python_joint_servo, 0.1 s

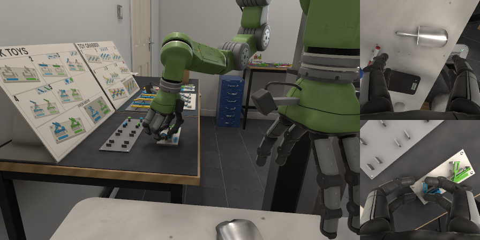R joints -40 -15 71 45 125 125 -46, 436 35 823, 13 -15 -98, -76 -65 0, 17, tips 18 -16 130, 18 16 131, -18 14 127, -18 -17 130. L joints 49 -43 90 69 111 159 151, 288 443 918, 0 0 -100, 0 -100 0, 126, tips 18 74 147, 18 -74 147, -18 -74 147, -18 74 147. Torso joints 689. Base. Camera 514 687 1108, -19 -92 -34, -98 19 4
right.servo_j([-0.695, -0.264, 1.240, 0.778, 2.174, 2.177, -0.807])
right.gripper.move(0.017)
right.move_thumb(0.018, -0.016, 0.130)
right.move_index(0.018, 0.016, 0.131)
right.move_middle(-0.018, 0.014, 0.127)
right.move_ring(-0.018, -0.017, 0.130)
left.servo_j([0.863, -0.751, 1.579, 1.206, 1.932, 2.768, 2.639])
left.gripper.move(0.126)
left.move_thumb(0.018, 0.074, 0.147)
left.move_index(0.018, -0.074, 0.147)
left.move_middle(-0.018, -0.074, 0.147)
left.move_ring(-0.018, 0.074, 0.147)
torso.move(0.689)
base.move(0.000, 0.000, 0.000)

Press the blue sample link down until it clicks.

right.servo_j([-0.702, -0.263, 1.225, 0.776, 2.169, 2.163, -0.790])
right.move_thumb(0.018, -0.016, 0.131)
right.move_index(0.018, 0.016, 0.130)
right.move_middle(-0.018, 0.024, 0.138)
left.servo_j([0.861, -0.748, 1.582, 1.199, 1.929, 2.770, 2.639])
torso.move(0.688)
